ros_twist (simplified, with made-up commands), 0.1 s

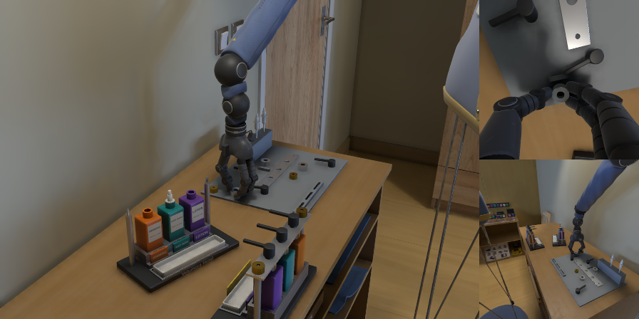R 640 -405 32, 0 0 -100, -69 72 0, 22, tips 0 -23 176, 15 21 178, -15 22 178. Base. Camera 705 1090 841, -5 -90 -43, -100 5 1

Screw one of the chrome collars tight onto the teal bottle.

twist: {linear: {x: 0.004, y: 0.004, z: 0.098}, angular: {x: -0.04, y: 0.00, z: 0.42}}
gripper: {position: 0.007}
thumb: {thumb_x: 0.000, thumb_y: 0.010, thumb_z: -0.002}
index: {index_x: 0.000, index_y: 0.000, index_z: 0.000}
middle: {middle_x: 0.000, middle_y: 0.000, middle_z: 0.000}
cmd_vel: {linear: {x: 0.000, y: 0.000}, angular: {z: 0.00}}
